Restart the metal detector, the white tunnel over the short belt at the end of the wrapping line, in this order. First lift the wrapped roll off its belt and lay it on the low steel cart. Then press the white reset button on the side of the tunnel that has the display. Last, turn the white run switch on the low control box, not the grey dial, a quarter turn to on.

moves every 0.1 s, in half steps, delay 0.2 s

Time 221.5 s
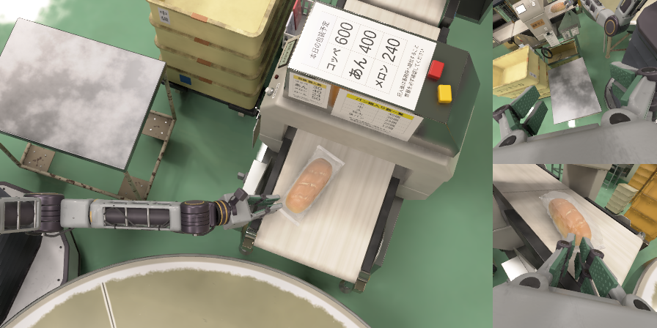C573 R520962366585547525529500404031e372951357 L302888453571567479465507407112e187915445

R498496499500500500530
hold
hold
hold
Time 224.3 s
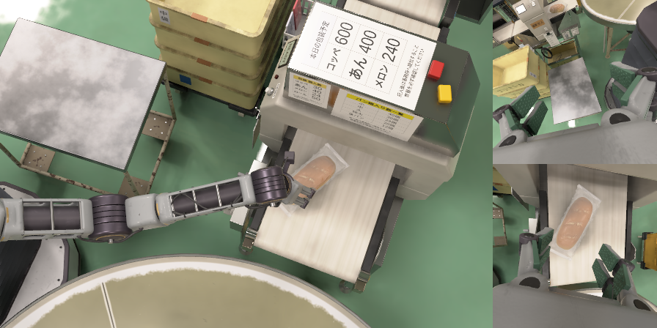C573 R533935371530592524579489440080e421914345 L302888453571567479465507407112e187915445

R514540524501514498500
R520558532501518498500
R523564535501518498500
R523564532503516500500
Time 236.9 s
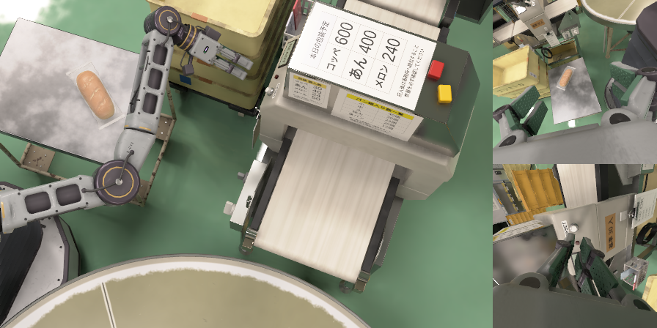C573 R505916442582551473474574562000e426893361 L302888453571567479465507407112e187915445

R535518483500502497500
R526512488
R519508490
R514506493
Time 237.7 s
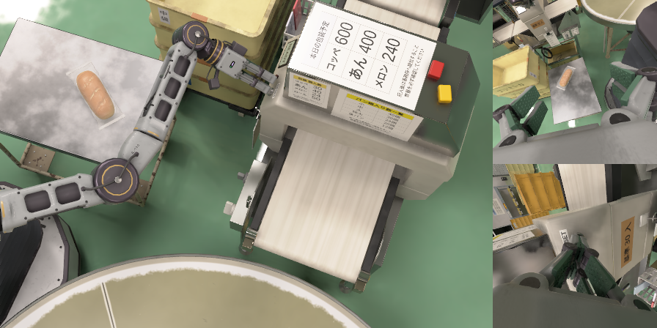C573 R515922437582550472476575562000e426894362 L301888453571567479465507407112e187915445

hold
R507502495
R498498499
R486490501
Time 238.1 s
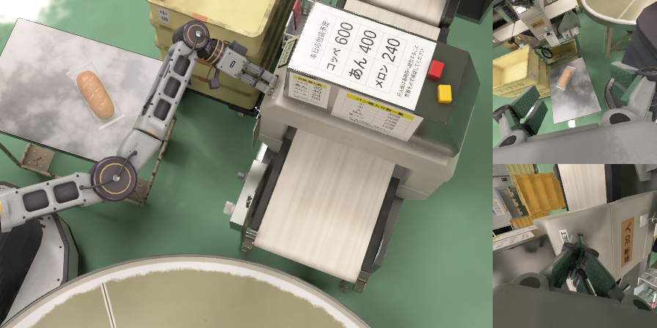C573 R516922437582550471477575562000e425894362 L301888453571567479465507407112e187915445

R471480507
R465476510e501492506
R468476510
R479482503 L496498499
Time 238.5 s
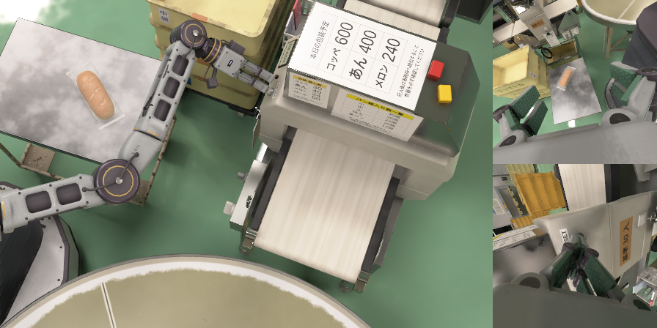C573 R512921438582550472476575562000e426893361 L302888453571567479465507407112e187915445

hold
R497496497
hold
R497496497500500500540
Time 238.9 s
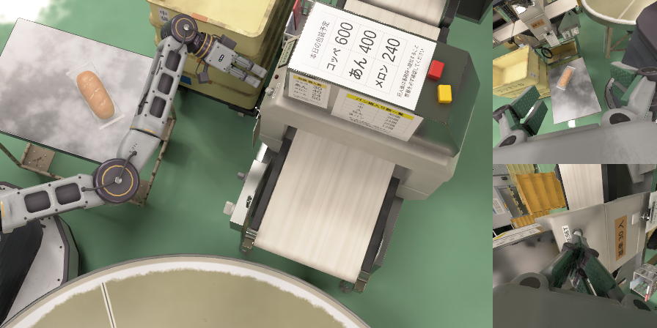C573 R509918440582550472476575562000e426893361 L302888453571567479465507407112e187915445

R489510491489496504540
R480530480474488509540
R472552468457480514540
R465564460446476518526
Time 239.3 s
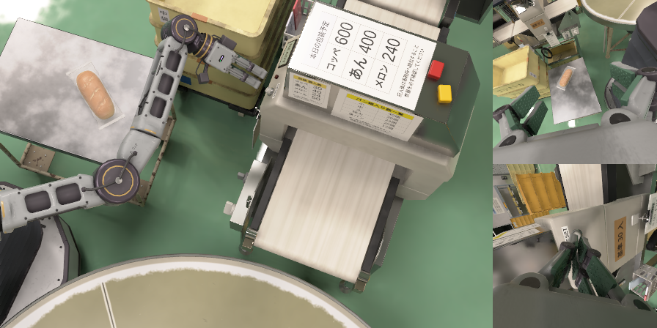C573 R507922438581550470471579554030e427894359 L302888453571567479465507407112e187915445

R461574457440472522500
R460578454435470524500
R460580451433470524500
R461580449433470524500
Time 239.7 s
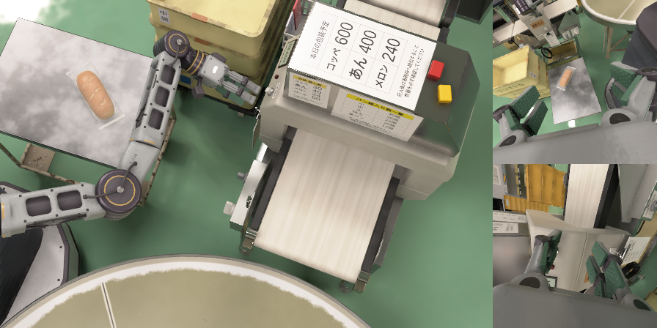C573 R500936430580549467453587515056e428897351 L302888453571567479465507407112e187915445

R463580448433470524500
R464580446433470524500e499508489
R466580448433470524500
R467580446433472524500
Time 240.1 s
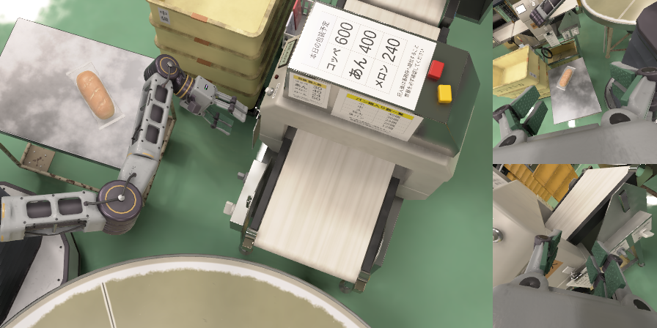C573 R492954420580546461441571461056e428899346 L302888453571567479465507407112e187915445

R467582446434470523500
R470580446434470523500
R472580443433470524500
R472580443433470524500
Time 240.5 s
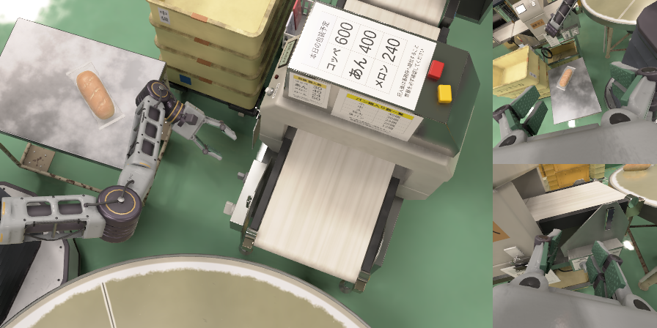C573 R486973408582540458446529421056e427902343 L302888453571567479465507407112e187915445

R473578441434470523500
R475578443435470524500
R478574445438472524500e492518504
R480566449444474521500
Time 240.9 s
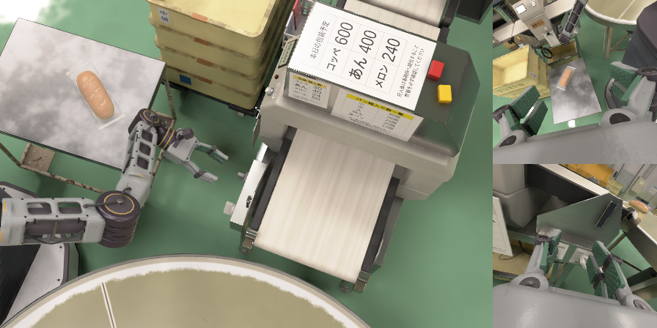C573 R479993394585533459468470410056e425907342 L302888453571567479465507407112e187915445

R483554457453478516500
R485544464462484515500
R492526478477490509500
R495508491492496504500
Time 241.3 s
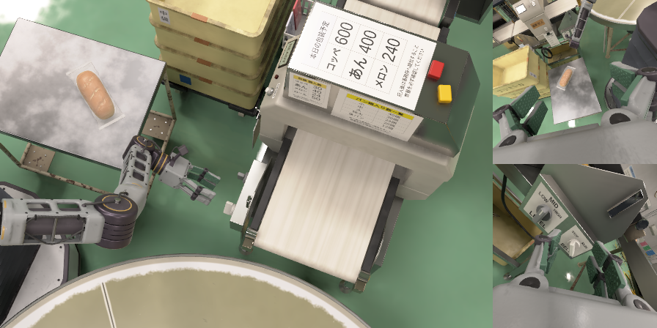C573 R476999386587530462487439422056e423910342 L302888453571567479465507407112e188915445

R497498497
hold
hold
hold
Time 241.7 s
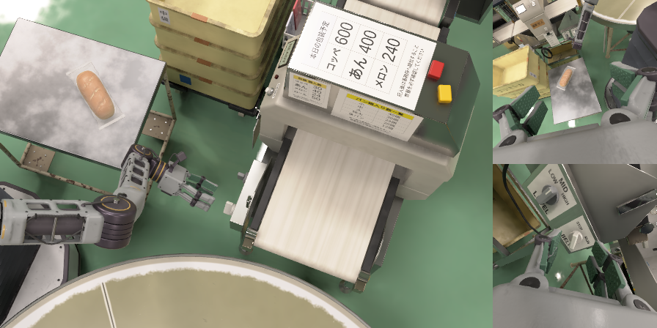C573 R476999384587530462491433426056e423911342 L302888453571567479465507407112e188915445

hold
R499496502
hold
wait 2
R504502495498498493500
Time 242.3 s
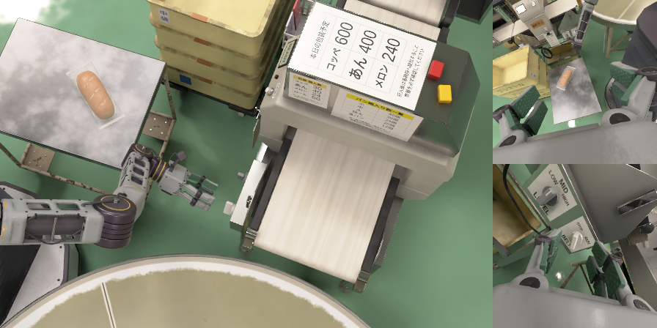C573 R476999384587530462491433426056e423911343 L302888453571567479465507407112e188915445

R509508492494498485500
R512514489491496479500
R515514489490496478500
R520514485490496478500
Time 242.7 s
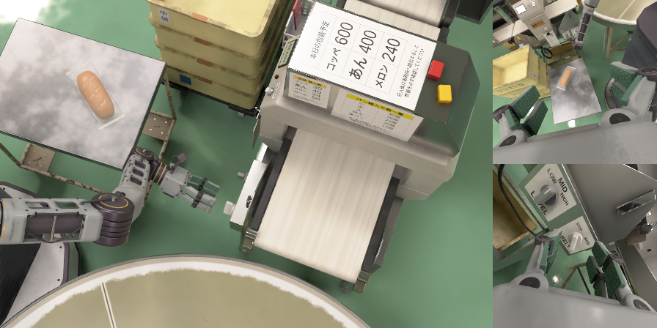C573 R478999382591518463485431429056e420915346 L302888453571567479465507407112e188915445

R526514485492496478500
R530510483494496482500
R533506483495496488500
R530502486498498493500
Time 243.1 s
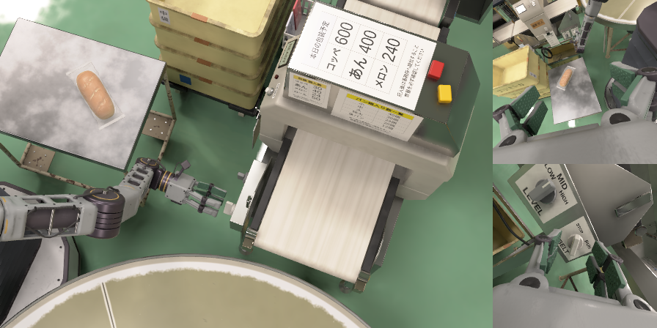C573 R484999379593503464476429434056e413924351 L302888453571567479465507407112e188915445

R522500490500500497500
R511496493
R503496497
hold
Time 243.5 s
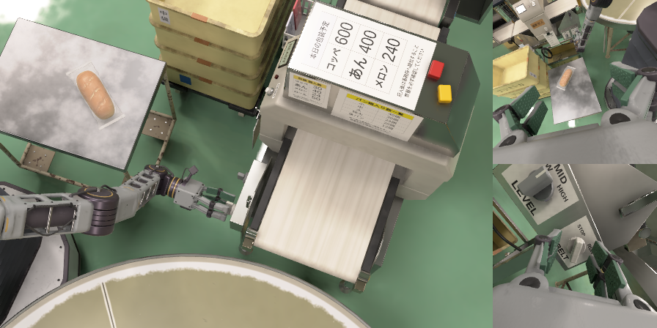C573 R489999377593500464475429434056e410927353 L302888453571567479465507407112e187915445

hold
R498496499500500500460
R498496499500500500460
R498496499500500500460
R498496499500500500460
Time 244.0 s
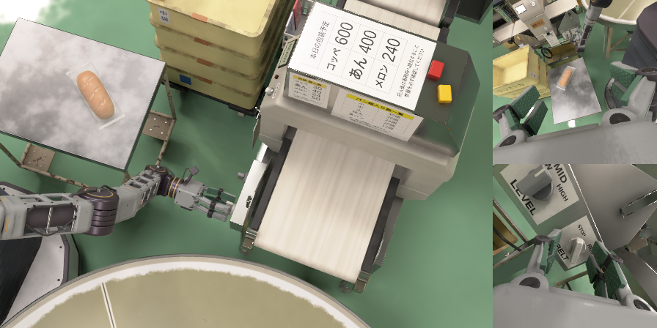C573 R489999377593500464475429434048e410927353 L302888453571567479465507407112e188915445

hold
R499498502
R499498502504498498500
R499498502526498491500
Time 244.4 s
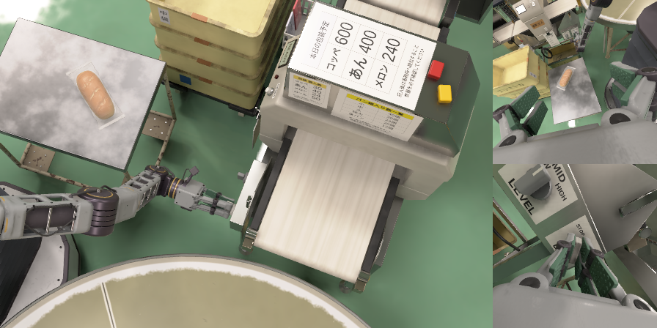C573 R489999377593500464475429434012e410927352 L302888453571567479465507407112e188915445

R499498502552500481500
R499498502569500474500
R499498502578498472500
R499498502580498470500e496504502
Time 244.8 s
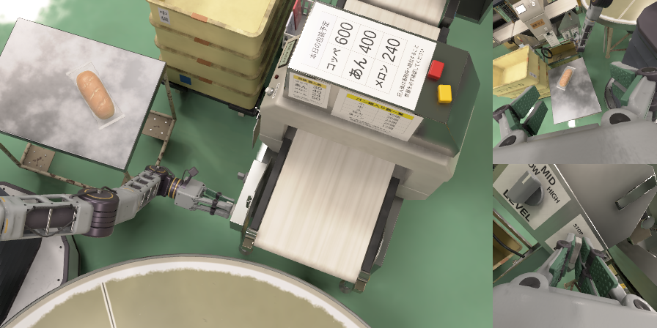C573 R489999377593500464468457416012e410928351 L302888453571567479465507407112e188915445

R499498502580498470500
R499498502581500471500
R499498502581500471500
R499498502580500470500
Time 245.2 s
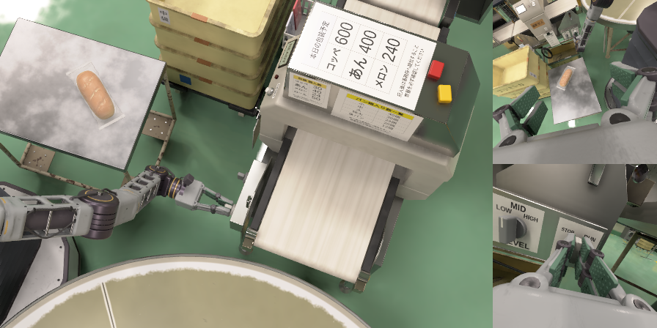C573 R489999377593500464465511407012e409928350 L302888453571567479465507407112e188915446

R499498502570498475500
R499498502556498479500
R499498502534500487500
R499498502514500496500
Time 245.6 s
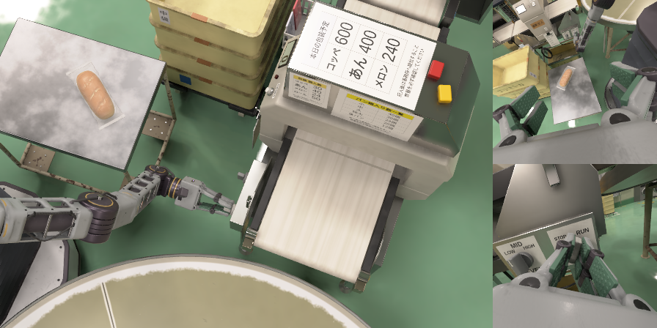C573 R489999377593500464474567431012e409930349 L302888453571567479465507407112e188915446

hold
hold
R498496499500500500500
hold
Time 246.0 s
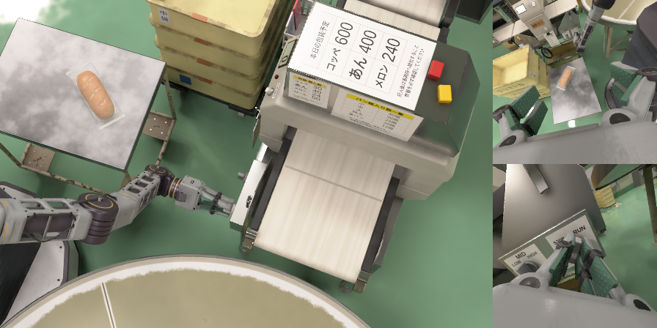C573 R489999377593500464475571434012e408930349 L302888453571567479465507407112e188915446

hold
hold
R498496499500500500540
R498496499500500500540
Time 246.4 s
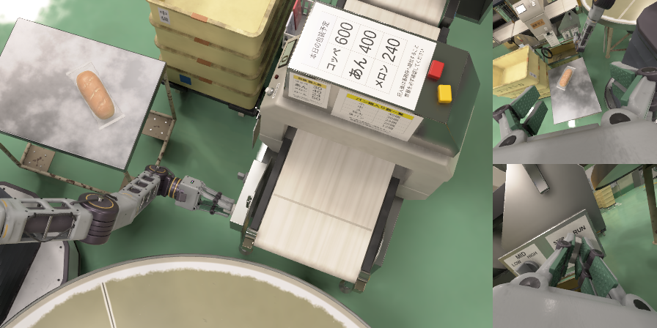C573 R489999377593500464475571434012e409930349 L302888453571567479465507407112e188915446

R498496499500500500540
R498496499500500500531
hold
hold
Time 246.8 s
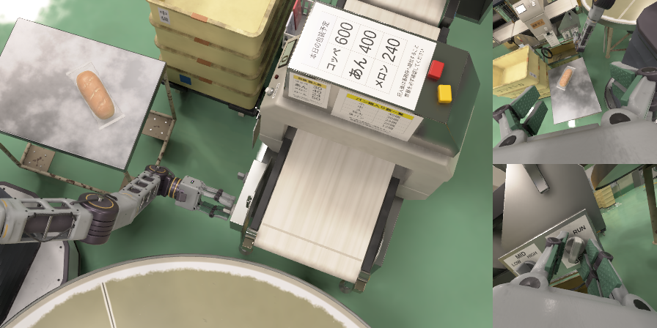C573 R489999377593500464475570434053e409930349 L302888453571567479465507407112e188915446

R494494501
R481492507506500502500
R467486511508500506500
R464476512505500512500
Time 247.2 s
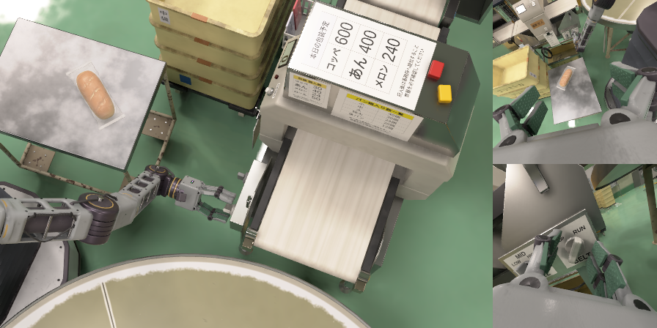C573 R488999377593500464474571434056e410929348 L302888453571567479465507407112e188915446

R465466510506500518500
R470456508509500521500
R472450508509500521500
R478448508508500522500
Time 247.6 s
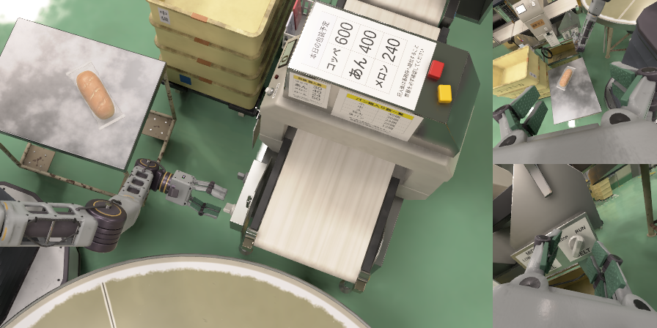C573 R480999380593515465465571439056e418919339 L302888453571567479465507407112e188915446

R482448506506500521500
R486454504506500518500
R489466504505502512500
R494480501502502507500
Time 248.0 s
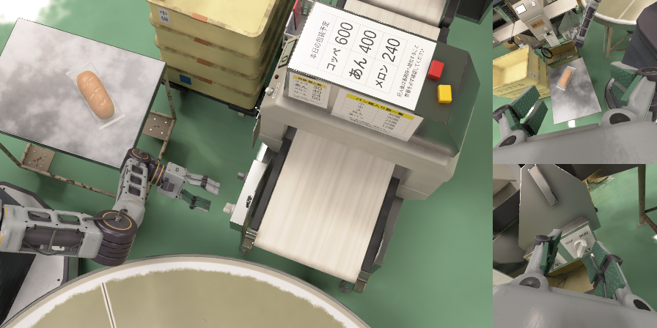C573 R476999382590530467456568442056e425908330 L302888453571567479465507407112e188915446

hold
hold
hold
hold
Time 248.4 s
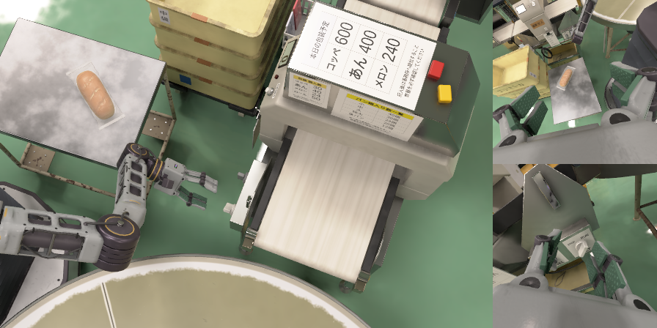C573 R475997382588535467452567443056e426906329 L302888453571567479465507407112e188915446

hold
hold
hold
hold
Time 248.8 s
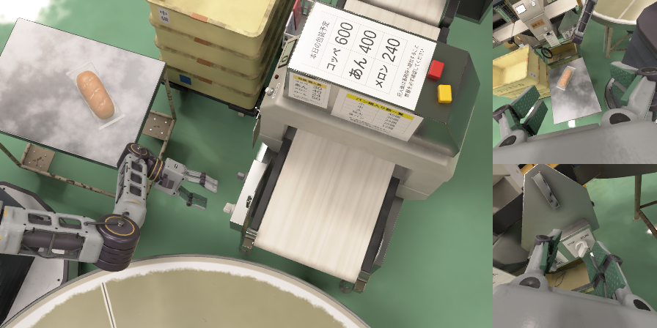C573 R475996382588534466452567443056e426906329 L302888453571567479465507407112e188915446

hold
hold
hold
hold
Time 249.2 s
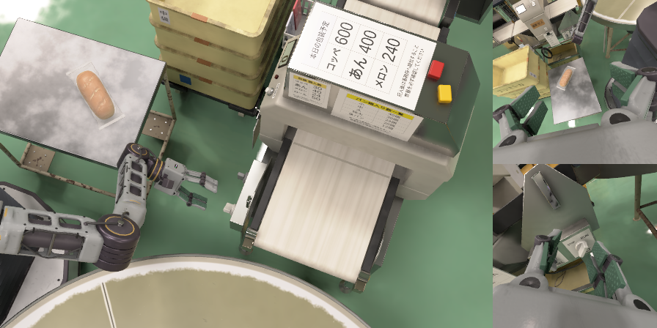C573 R475997382588534466452567443056e426906329 L302888453571567479465507407112e188915446

hold
hold
hold
hold
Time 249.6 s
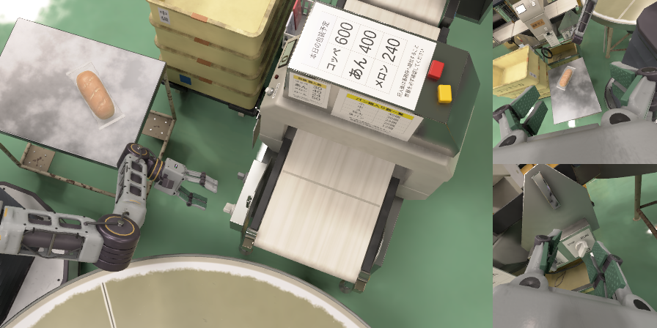C573 R475997382588534466452567443056e426906329 L302888453571567479465507407112e188915446

hold
hold
hold
hold
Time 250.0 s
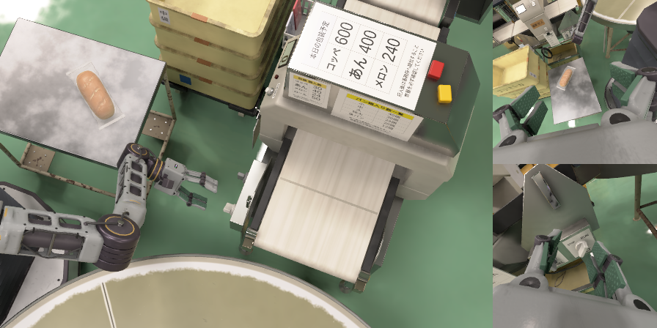C573 R475997382588534466452567443056e426906329 L302888453571567479465507407112e188915446

done
